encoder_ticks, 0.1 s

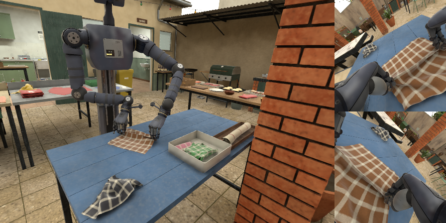R joints -1 3 -64 88 -35 -100 113, 294 -23 25, 3 -2 -100, 64 -77 4, 0, tips 15 36 124, 21 48 125, 4 46 125, -12 47 122, -27 86 110. L joints 53 36 -102 78 100 -19 -40, 462 102 44, -8 -8 -99, -43 90 -4, 0, tips 13 -50 121, 21 -46 124, 1 -50 126, -13 -47 122, -27 -49 109. Torso joints 893. Base. Camera 1278 -371 529, -77 55 -32, 56 82 4
2039,2083,1320,3051,1644,905,3331,0,15,36,124,21,48,125,4,46,125,-12,47,122,-27,86,110,2657,2463,888,2941,3189,1835,1588,0,13,-50,121,21,-46,124,1,-50,126,-13,-47,122,-27,-49,109,893,0,0,2048

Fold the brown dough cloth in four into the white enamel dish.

2038,2086,1321,3094,1639,873,3306,0,20,72,104,18,26,112,5,35,118,-12,47,122,-28,86,110,2676,2473,874,2964,3167,1837,1627,0,20,-80,102,18,-26,113,5,-38,120,-13,-48,122,-27,-49,109,893,0,0,2048
